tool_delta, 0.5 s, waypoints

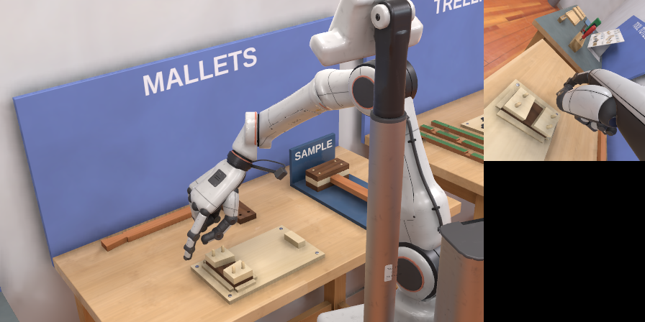R -116 873 1320, -8 99 14, -82 1 -57, 0, tips 48 115 133, 41 161 170, 8 57 95, -14 52 91, -33 51 89. Base. Camera 973, -3 45 89, 100 6 0

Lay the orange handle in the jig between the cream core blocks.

R490500504500501505500t499496501i500495502m500500496r500502492l502502489 B500500500
